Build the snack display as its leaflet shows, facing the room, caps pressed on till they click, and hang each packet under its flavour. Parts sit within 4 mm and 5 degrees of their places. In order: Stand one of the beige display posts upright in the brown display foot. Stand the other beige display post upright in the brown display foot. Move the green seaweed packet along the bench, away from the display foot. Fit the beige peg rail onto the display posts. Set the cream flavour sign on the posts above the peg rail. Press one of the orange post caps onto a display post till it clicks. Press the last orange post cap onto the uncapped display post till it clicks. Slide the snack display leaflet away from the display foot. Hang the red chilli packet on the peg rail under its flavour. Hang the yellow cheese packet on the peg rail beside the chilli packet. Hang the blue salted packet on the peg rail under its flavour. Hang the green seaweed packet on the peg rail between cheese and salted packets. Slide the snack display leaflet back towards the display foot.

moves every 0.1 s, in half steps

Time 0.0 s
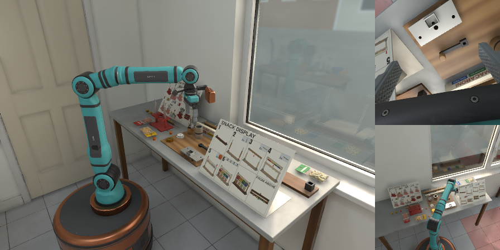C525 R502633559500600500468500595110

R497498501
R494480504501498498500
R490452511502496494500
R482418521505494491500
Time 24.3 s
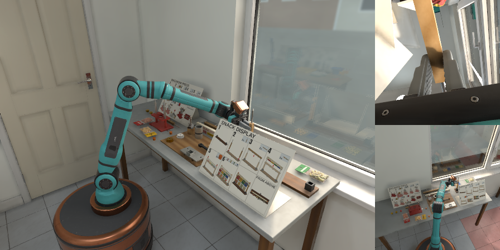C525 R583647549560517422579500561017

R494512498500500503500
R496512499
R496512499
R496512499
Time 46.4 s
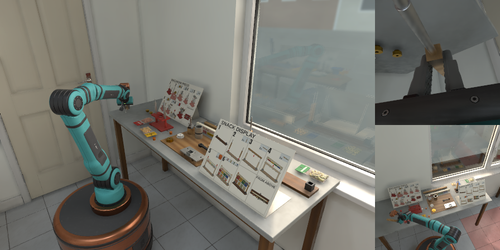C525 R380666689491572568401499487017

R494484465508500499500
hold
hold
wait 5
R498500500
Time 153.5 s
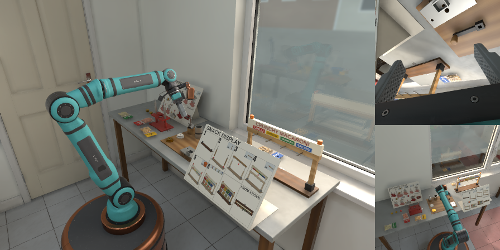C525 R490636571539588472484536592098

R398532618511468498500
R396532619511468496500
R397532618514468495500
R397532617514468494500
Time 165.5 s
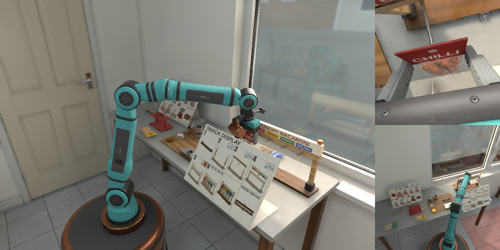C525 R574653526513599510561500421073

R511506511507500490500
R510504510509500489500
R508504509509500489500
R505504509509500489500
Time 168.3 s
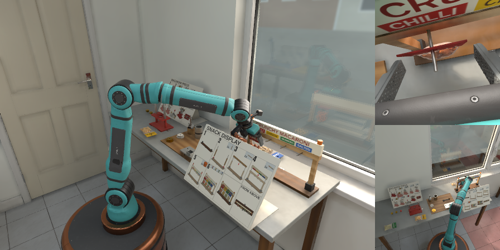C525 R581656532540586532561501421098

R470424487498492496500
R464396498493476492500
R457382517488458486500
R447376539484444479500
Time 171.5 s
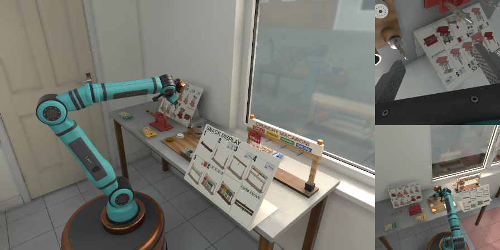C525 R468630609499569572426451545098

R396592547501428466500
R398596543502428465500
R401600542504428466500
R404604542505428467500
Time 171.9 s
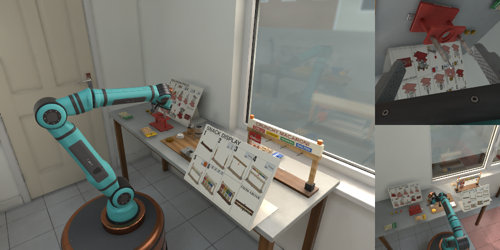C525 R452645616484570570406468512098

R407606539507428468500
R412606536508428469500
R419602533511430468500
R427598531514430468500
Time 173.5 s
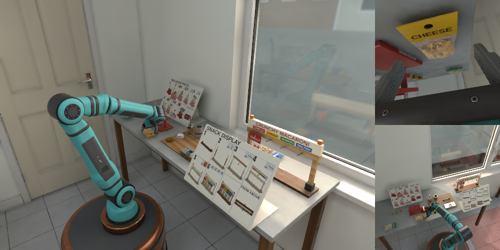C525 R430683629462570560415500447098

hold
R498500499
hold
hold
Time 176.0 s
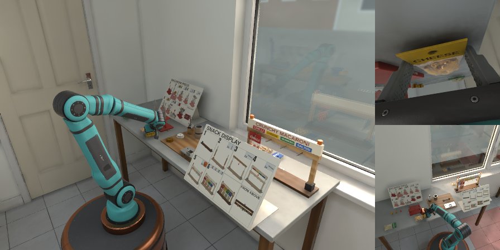C525 R429692631463571560415500447073

hold
hold
R498498499500500500493
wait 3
R499476497499504502500
R500438496496512507500
R505394484492528514500
R513356470488544523500
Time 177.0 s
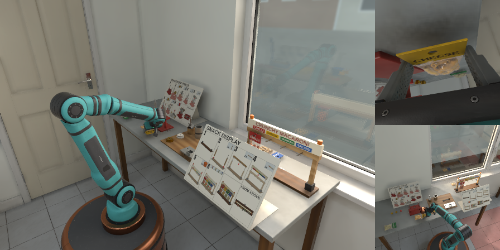C525 R430685631464571560412496452073

R526336453488558530500
R539330436491568533500
R553336426494572534500
R565344418495576534500
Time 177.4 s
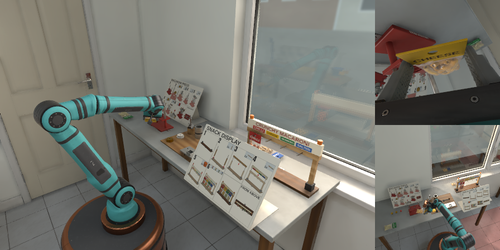C525 R435660622473569567404478484073

R577356415497576534500
R585368413498576534500
R596380411498576532500
R604390411497578531500
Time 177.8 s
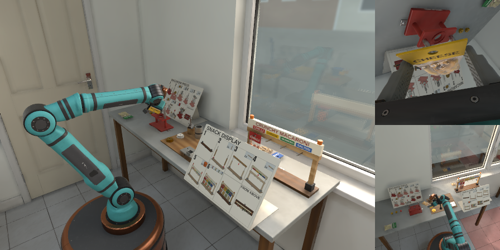C525 R448638608490567574411460524073

R610400408496578530500
R614412408495578532500
R618422407496578531500
R621432408496578532500
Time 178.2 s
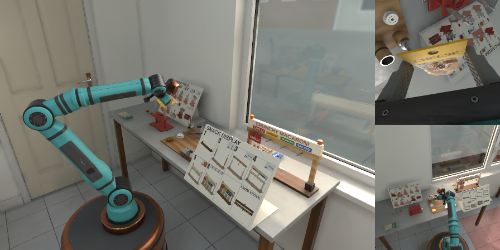C525 R465623594509568573437447557073

R623440407496578531500
R622448406496576533500
R623456405497576534500
R621462407497576534500
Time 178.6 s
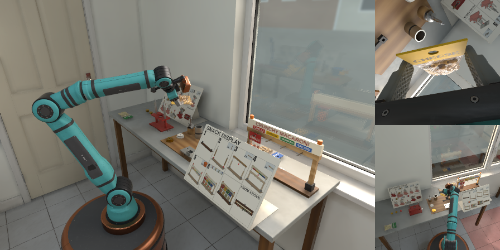C525 R484614579525572564476440577073

R622470406498576535500
R621476406498576534500
R618482405499576536500
R618488405502576536500
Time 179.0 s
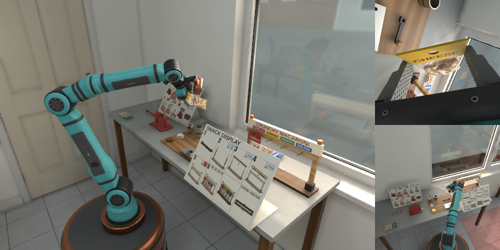C525 R503609565534579552521440578073

R616494405503576536500
R616498405503574538500
R613504405504574537500
R612510406504574537500
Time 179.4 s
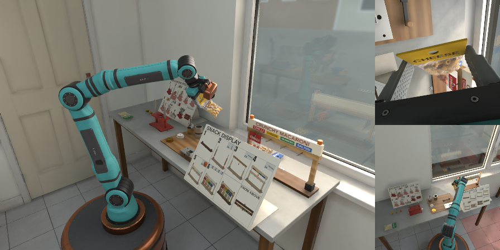C525 R521609550535585539561447559073

R610516407503576537500
R608522406505576536500
R607528407504574537500
R607534409505574535500
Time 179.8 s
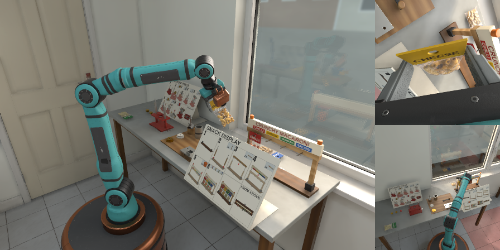C525 R538611535531591528588461526073

R606542411504574535500
R604548412502576535500
R603556414501576534500
R602562417501576534500
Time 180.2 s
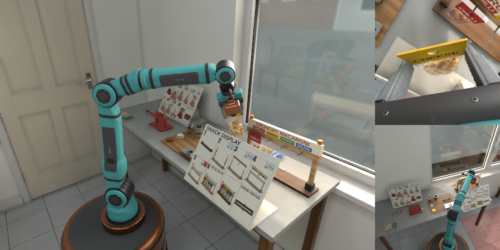C525 R554618521522596519597480487073

R601572422500578530500
R600582428499578529500
R599596444497578527500
R598610459496576524500
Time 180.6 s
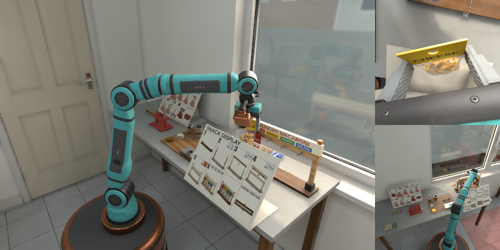C525 R571631510512599511585495447073

R586608479494568518500
R568594496496554511500
R542564507497536506500
R520534508
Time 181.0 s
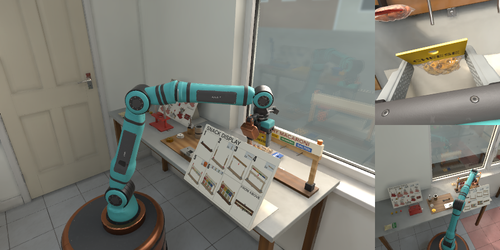C525 R583647507507600506564500423073

hold
hold
hold
R499498502
hold
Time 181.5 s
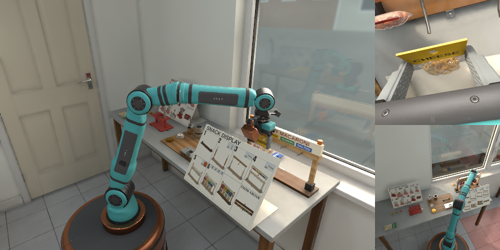C525 R584649508506600506561500421073

hold
hold
R498496503
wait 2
R504508508
R510518513
R515524517500502497500
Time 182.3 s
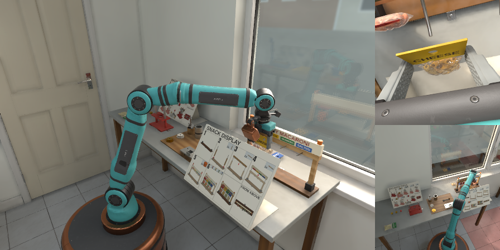C525 R585650509506600506561500421073

R515522517501502496500
R512514514503502492500
R509510512506500492500
R509506512507500490500
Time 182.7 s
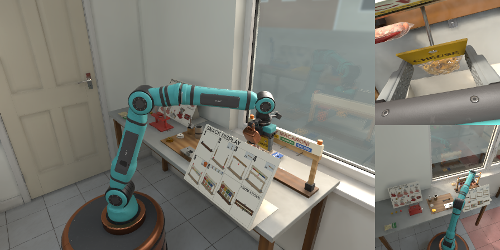C525 R587653511509599507560500420073

R508504509507500490500
R508504509508500489500
R508504509508500489500
R508502509508500489500
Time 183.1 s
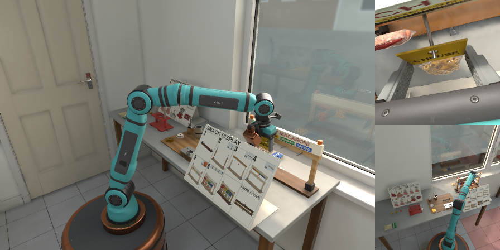C525 R589655512515598511560500420073

R507500510508500489500
R507500508508500489500
R507500508508500489500
R507500508508500489500
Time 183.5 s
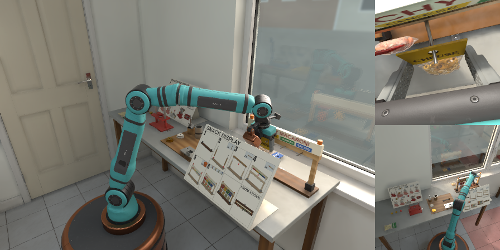C525 R591655513520597516560500420073

R506500509508500489500
R506500509508500489500
R506498509508500489500
R507498508507500488500
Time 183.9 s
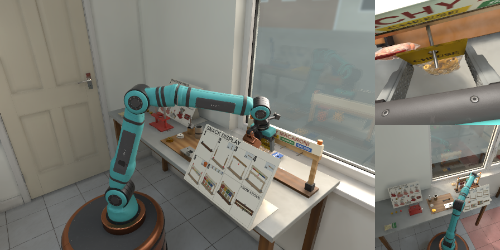C525 R592656515526594520560500420073

R505498506507500488500
R504498505
hold
R499498502501500498500
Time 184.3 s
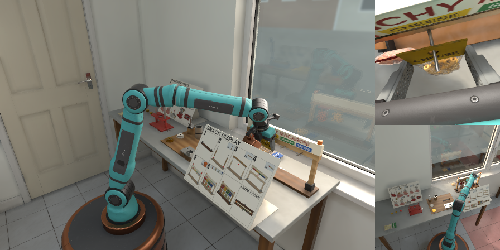C525 R593656515531592523561500420073

hold
hold
R497496500500500500525
hold
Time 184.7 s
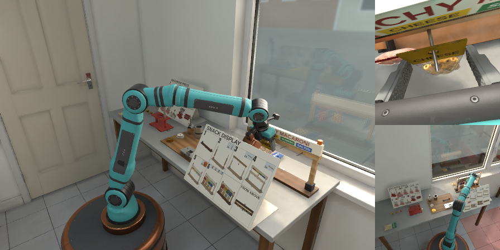C525 R593656515531592523561500420088

hold
hold
R497494500
R490474497
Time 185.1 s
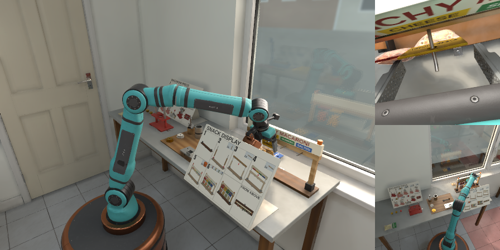C525 R593656515531592523561500420098

R483448492
R482420491497498500500
R485400494493494500500
R498384506487486497500
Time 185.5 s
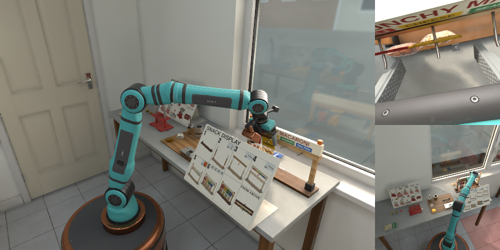C525 R591644514530593522562498421098

R511372519481478495500
R525372533475472493500
R537380543471468491500
R546398548467464488500
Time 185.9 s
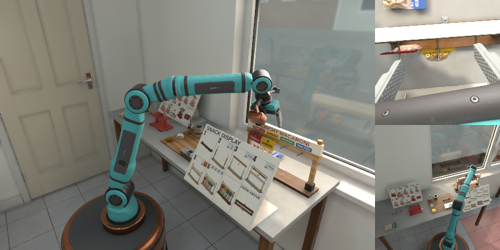C525 R595625518531594514573486433098

R549416550465464490500
R551438549464464489500
R553454548463464488500
R551470545464464491500
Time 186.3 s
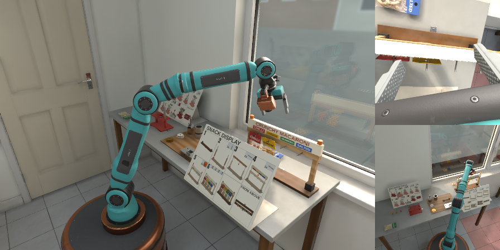C525 R604615526535594502583470453098

R549484545463464492500
R546498544461464496500
R543512542462464498500
R539524541462464501500
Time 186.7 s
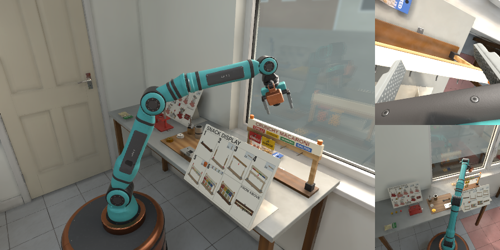C525 R611615532537592490589461477098

R535536542464464504500
R530548545462464506500
R525556545463464509500
R519566547463466511500
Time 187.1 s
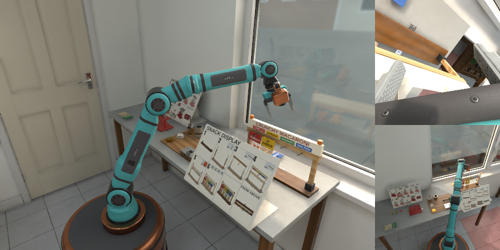C525 R616623539537591478593463503098

R516576548464466514500
R511586551465466516500
R505594553465466518500
R499604557466466518500
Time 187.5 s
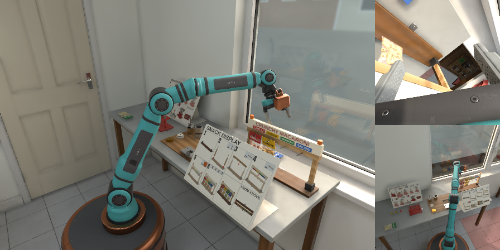C525 R618637547534588468593474527098

R495612559466466518500
R491622560467466519500
R489626558469466518500
R488630552471468516500
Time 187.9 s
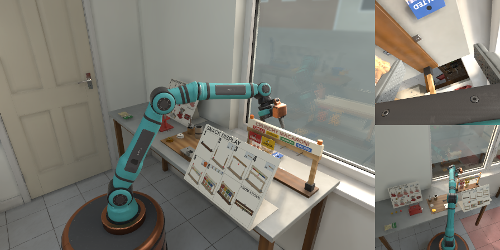C525 R618657556532585458588490547098

R489630539473470513500
R496622519482478508500
R503610499490488505500
R509588487
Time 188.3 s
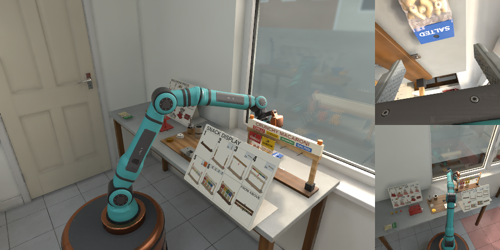C525 R618676559533582453582500557098

R509568484
R505542489
hold
hold
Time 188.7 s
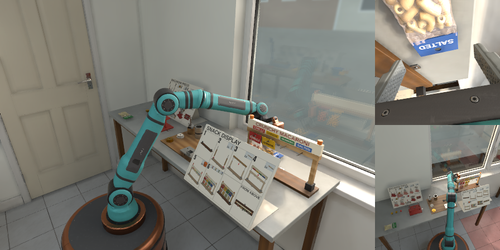C525 R619683557533582453582500557098

hold
hold
hold
hold
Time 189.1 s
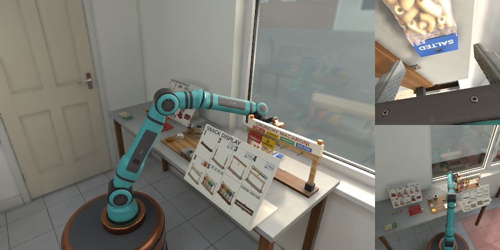C525 R619683557533582453582500557098

R498496499
hold
hold
hold
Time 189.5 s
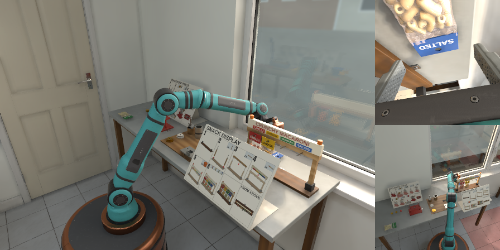C525 R619683557533582453582500557098

hold
R498498499
hold
hold
